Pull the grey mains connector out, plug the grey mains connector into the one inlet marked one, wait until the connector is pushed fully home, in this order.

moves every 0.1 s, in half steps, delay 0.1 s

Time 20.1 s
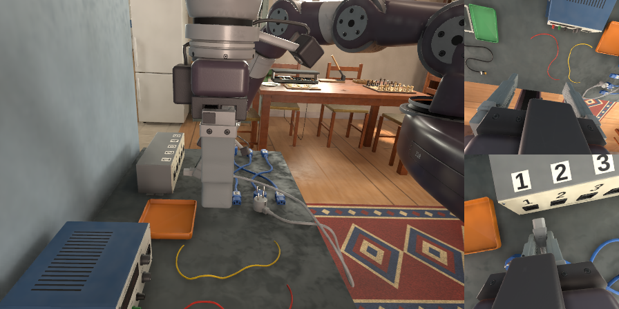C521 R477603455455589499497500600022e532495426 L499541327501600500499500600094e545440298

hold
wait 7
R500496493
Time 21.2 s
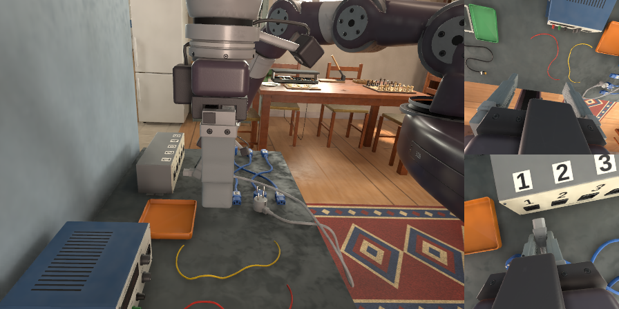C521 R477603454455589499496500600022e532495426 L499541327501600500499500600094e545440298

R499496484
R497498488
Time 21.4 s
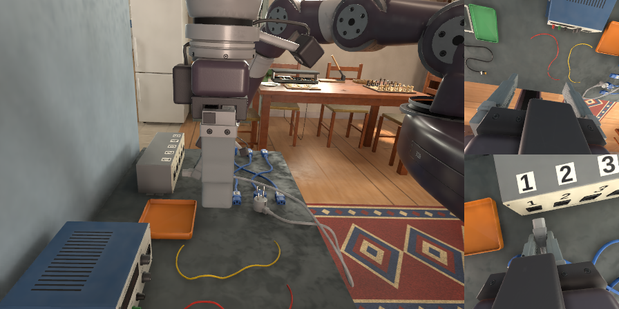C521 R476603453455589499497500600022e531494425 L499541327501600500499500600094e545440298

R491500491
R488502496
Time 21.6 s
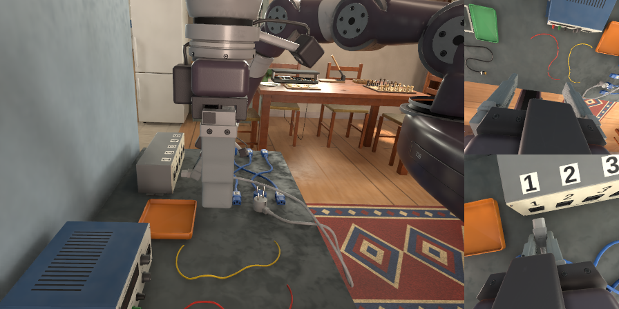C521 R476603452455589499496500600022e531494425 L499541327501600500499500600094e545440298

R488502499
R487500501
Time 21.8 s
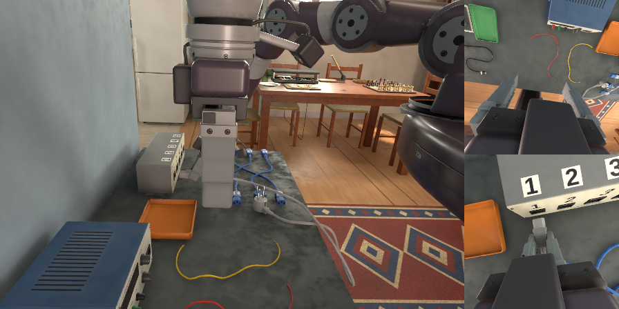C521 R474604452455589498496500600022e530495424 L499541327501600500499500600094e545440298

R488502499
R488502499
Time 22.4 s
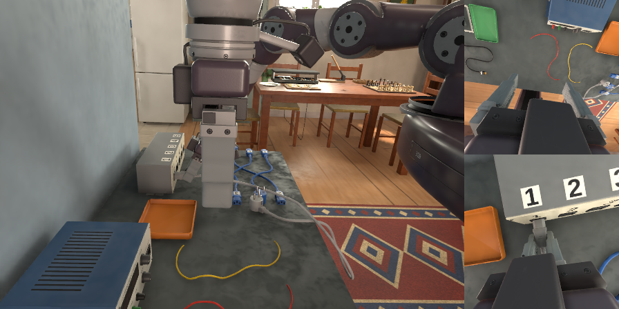C521 R470605452455589498496500600022e529499423 L499541327501600500499500600094e545440298

hold
hold
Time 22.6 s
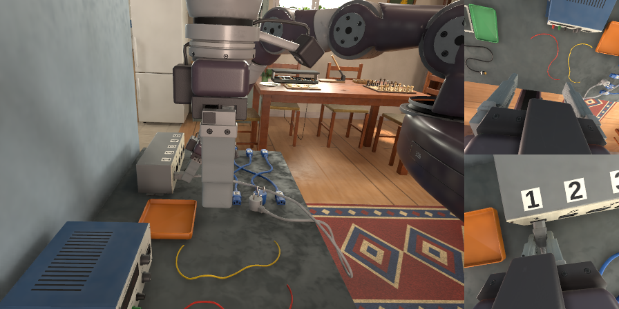C521 R470605452455589499497500600022e528499423 L499541327501600500499500600094e545440298

R491494499500498503500
R484494498
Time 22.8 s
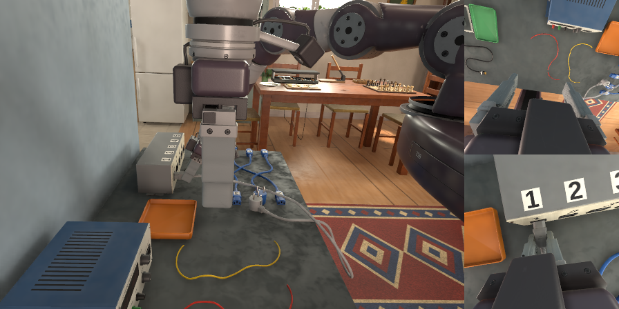C521 R470605452455589498496500600022e528499423 L499541327501600500499500600094e545440298

R477494498501500506500
R471494499
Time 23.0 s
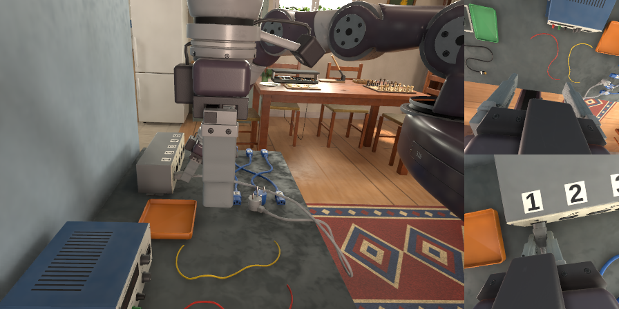C521 R469605452455589498496500600022e528500423 L499541327501600500499501600094e545440298

R467492498501500506500
R460492498
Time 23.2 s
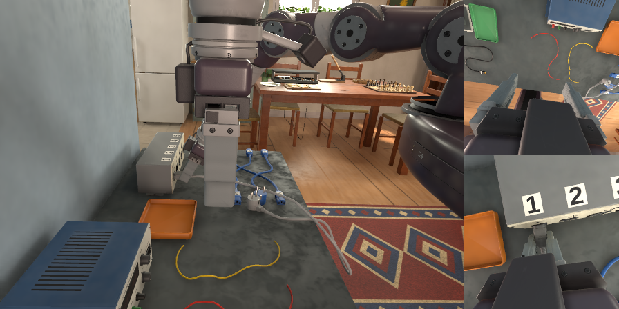C521 R468605452455589498497500600022e528501422 L500541327501600500499500600094e545440298

R457492498501498508500
R454490499
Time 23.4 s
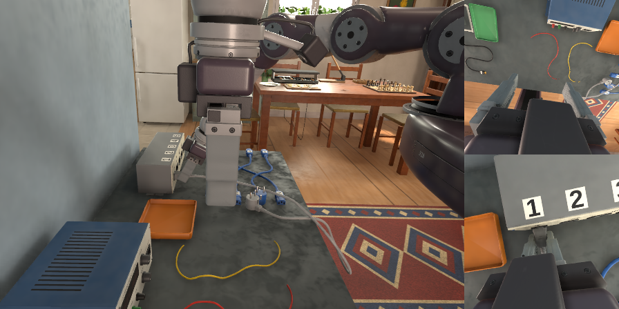C521 R467605452455589498497500600022e527502422 L500541327501600499499501600094e545440298

R454490499500500510500
hold
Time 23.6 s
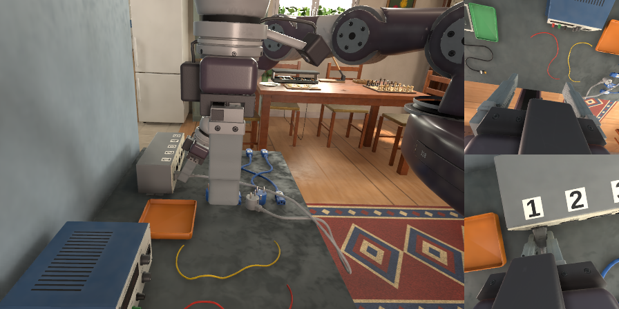C521 R467605452455589498497500600023e527503422 L501541328500600499499501600094e545440298

R494502498501500498500 B500500500
hold
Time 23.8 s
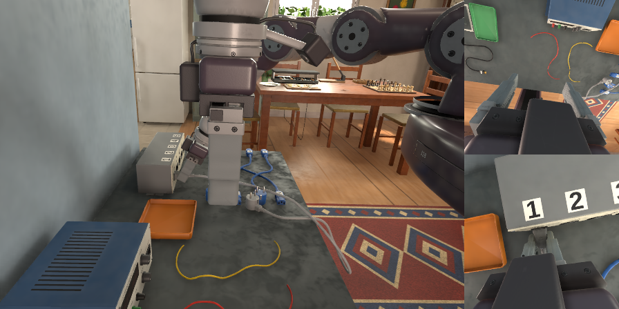C521 R467605452455589498497501600023e527503422 L500541327501600499499501600094e544441298

hold
hold
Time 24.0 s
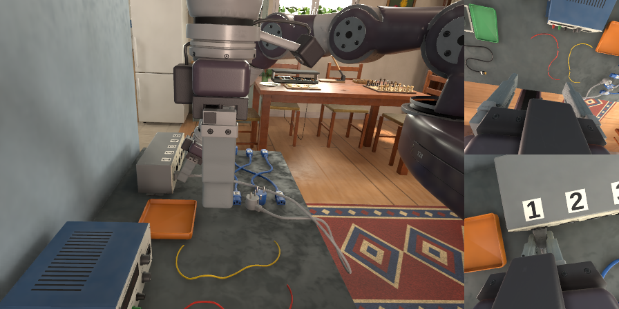C521 R467605452455589498497500600022e527502422 L499541327501600500499500600094e544440298

hold
R494502495
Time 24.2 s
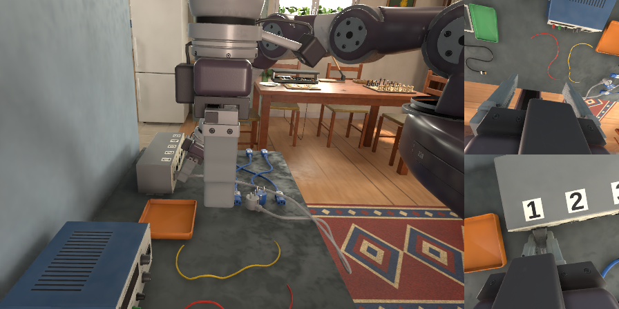C521 R467605452455589498497500600022e527502422 L500541327501600500499500600094e544440298

R496502495
R498500496
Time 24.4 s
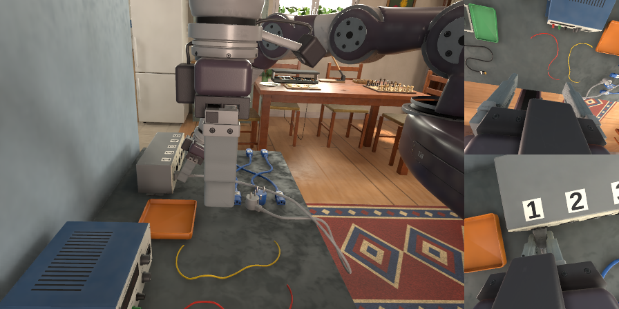C521 R467605452455589498497500600022e527502422 L500541327501600500499500600094e545440298

R501500496
R502500497
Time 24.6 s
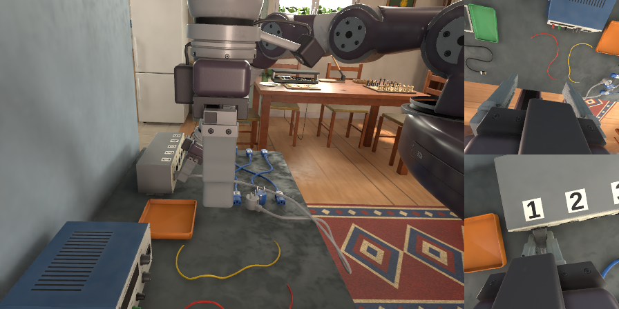C521 R467605452455589498497500600022e528502422 L499541327501600500499500600094e545440298

R505500496
R507498497
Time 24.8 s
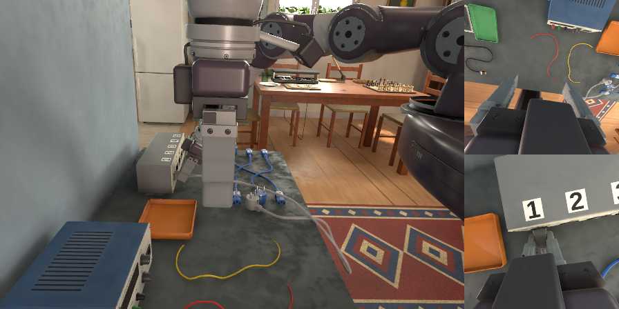C521 R467605452455589498497500600022e528502422 L499541327501600500499500600094e545440298

R510498497
R512498497
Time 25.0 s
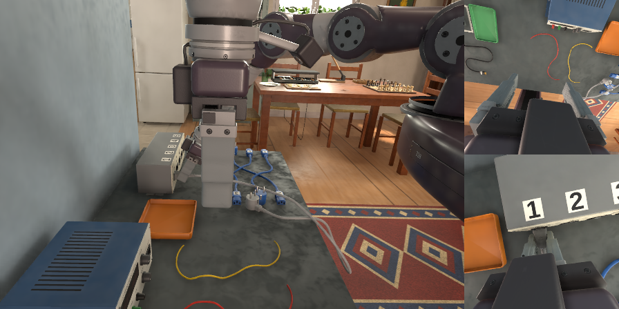C521 R467605452455589498497500600022e528501422 L499541327501600500499500600094e545440298

R514498498
hold
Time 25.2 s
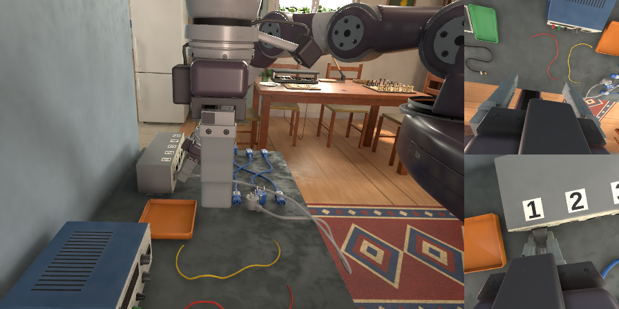C521 R467605452455589498497500600022e528501422 L499541327501600500499500600094e545440298

hold
R514498498498500499523
hold
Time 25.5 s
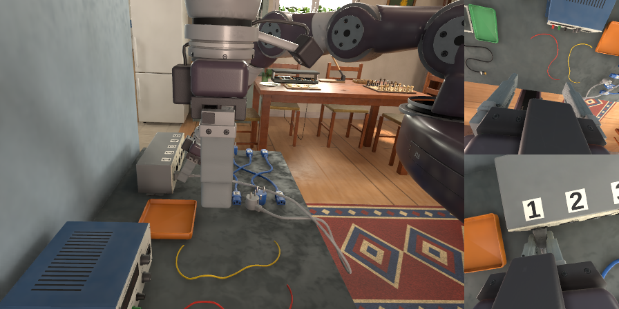C521 R467605452455589498496500600022e528501422 L499541327501600500499500600094e545440298

hold
R504498495501500498500
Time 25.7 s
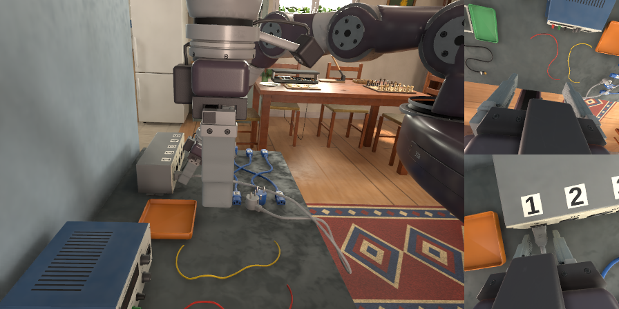C521 R468605452455589498497501600045e528501423 L499541327501600500499500600094e545440298

R501496496
R505490496
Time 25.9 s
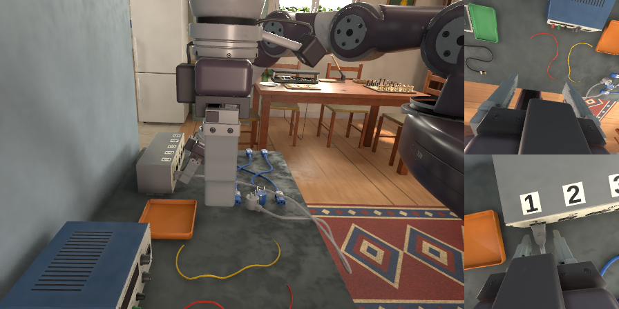C521 R469605452455589498497501600045e528501423 L500541328501600499499501600094e545440298

R513478499
R521464498
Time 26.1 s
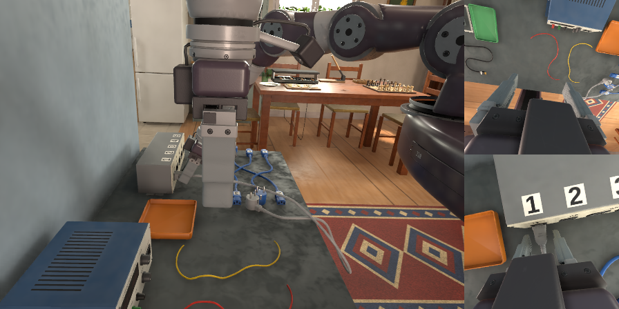C521 R468604452456590498497500600045e528500423 L499541327501600500499500600094e545440298

R526454499500500500506
R531448498
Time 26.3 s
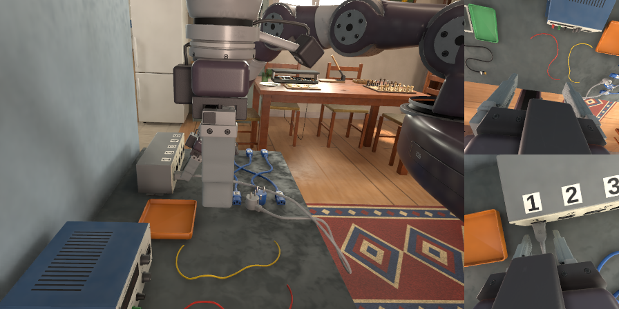C521 R470601452455589498497500600045e529496423 L499541327501600500499500600094e545440298

R534448497500500500506
R536446499
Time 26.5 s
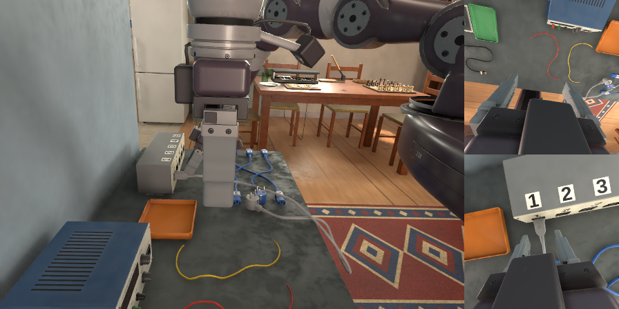C521 R473596452455589498497500600051e530490424 L499541327501600499499501600094e545440298

R534454497
R527466497
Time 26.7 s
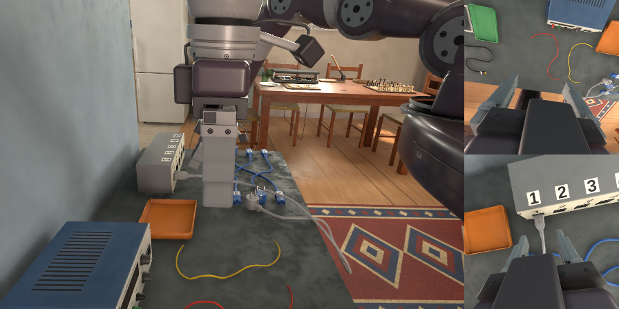C521 R476591453455589499497500600058e532483424 L499541327501600499499501600094e545440298

R517480497
hold
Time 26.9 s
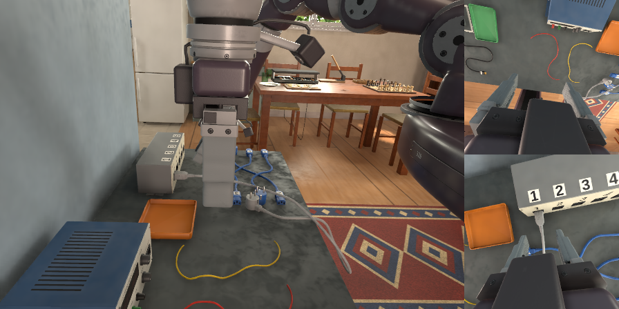C521 R479587453455589499497500600058e534479424 L499541327501600500499500600094e545440298

R502496497498500499503
hold
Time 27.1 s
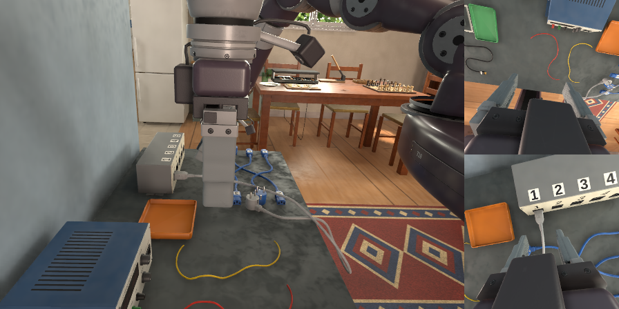C521 R480586453455589498497500600058e535478424 L499541327501600500499500600094e545440298

R502496497500500500500
hold
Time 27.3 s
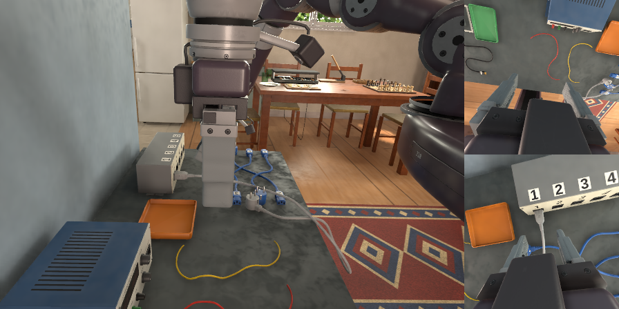C521 R480586453455589498497501600061e534478424 L499541327501600500499500600094e545440298

hold
R501498498
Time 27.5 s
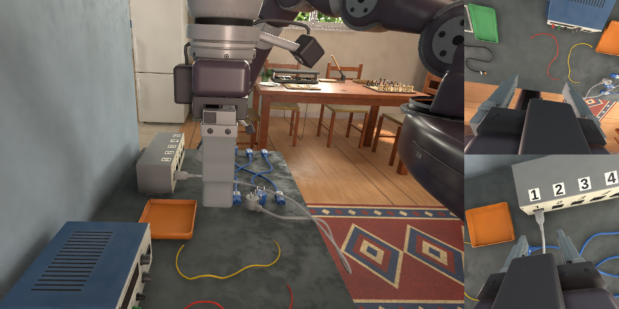C521 R480586452455589498497501600061e534478424 L499541327501600500499500600094e545440298

hold
hold
hold
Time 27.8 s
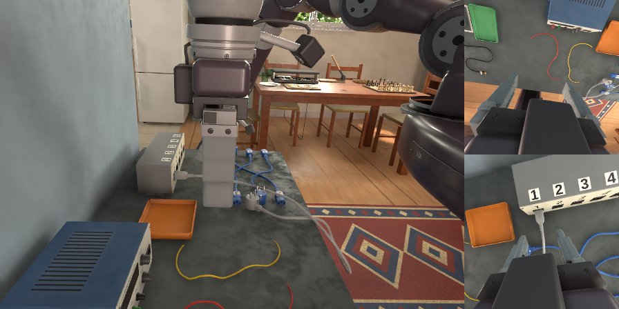C521 R480586453455589498497501600061e534478424 L499541327501600500499500600094e545440298

hold
hold
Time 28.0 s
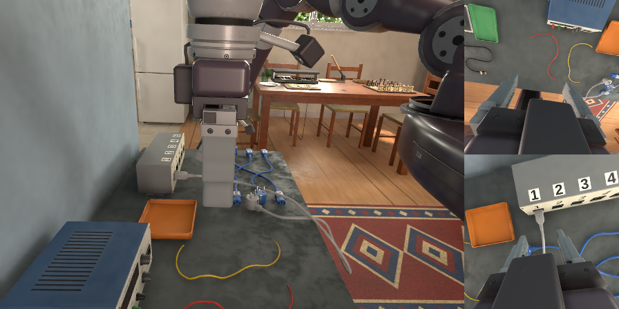C521 R480586453455589498497501600061e534478424 L499541327501600500499500600094e545440298

hold
hold
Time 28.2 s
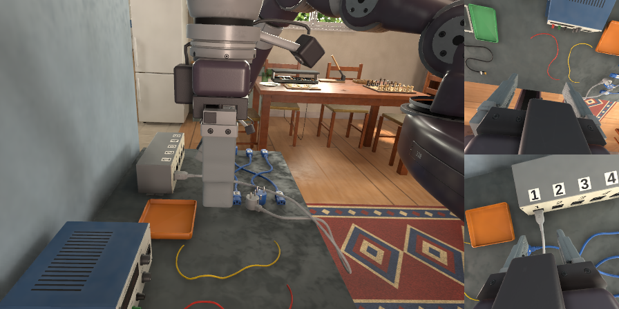C521 R480586453455589498497501600061e534478424 L499541327501600500499500600094e545440298

hold
hold
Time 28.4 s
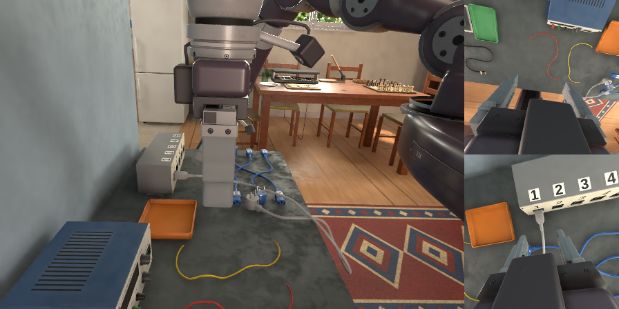C521 R480586453455589498497501600061e534478424 L499541327501600500499500600094e545440298

hold
hold
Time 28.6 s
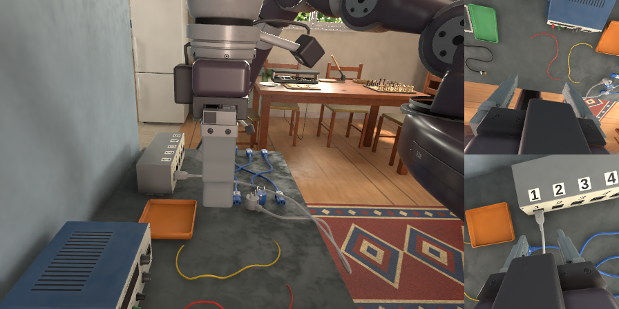C521 R480586453455589498497501600061e534478424 L499541327501600500499500600094e545440298

hold
hold
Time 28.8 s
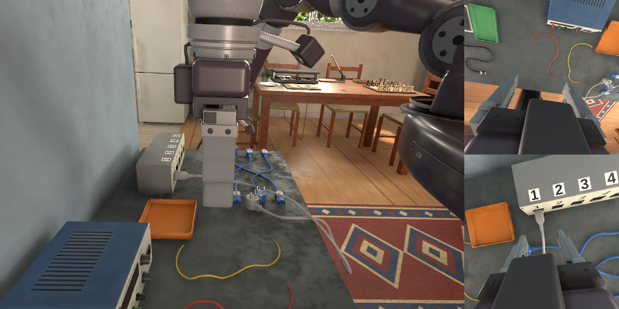C521 R480586453455589498497501600061e534478424 L499541327501600500499500600094e545440298

hold
hold
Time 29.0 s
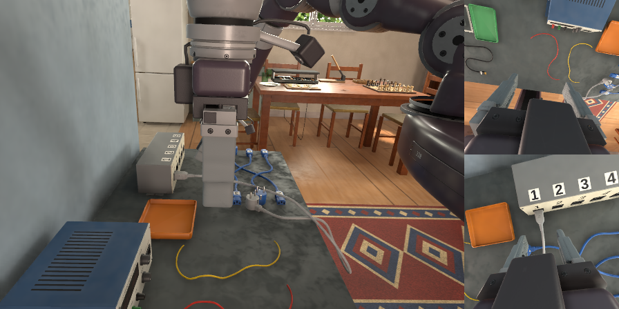C521 R480586453455589498497501600061e534478424 L499541327501600500499500600094e545440298

done
